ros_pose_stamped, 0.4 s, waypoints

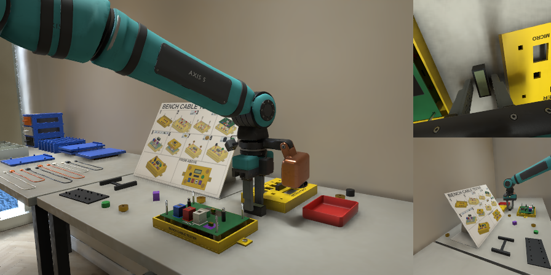R 682 -2 26, 0 0 -100, 98 17 0, 34. Camera 160 -493 281, 61 78 -13, 79 -62 -3
pose: {position: {x: 0.6820, y: -0.0017, z: 0.0262}, orientation: {x: 0.642, y: 0.766, z: 0.000, w: 0.001}}
gripper: {position: 0.0337}

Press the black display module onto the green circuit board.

pose: {position: {x: 0.6816, y: -0.0017, z: 0.0227}, orientation: {x: 0.642, y: 0.766, z: 0.000, w: 0.001}}
gripper: {position: 0.0097}
